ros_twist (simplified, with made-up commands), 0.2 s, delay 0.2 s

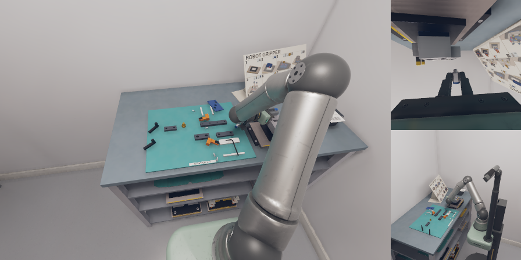R 533 -319 125, 25 -93 -28, 96 27 -2, 18. Base. Head -9 49. Camera 10 138 659, 65 -10 -75, -15 -99 0

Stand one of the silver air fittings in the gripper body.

twist: {linear: {x: -0.002, y: 0.002, z: -0.029}, angular: {x: 0.01, y: -0.03, z: 0.02}}
gripper: {position: 0.000}
cmd_vel: {linear: {x: 0.000, y: 0.000}, angular: {z: 0.00}}
head: {pan: 0.00, tilt: 0.00}
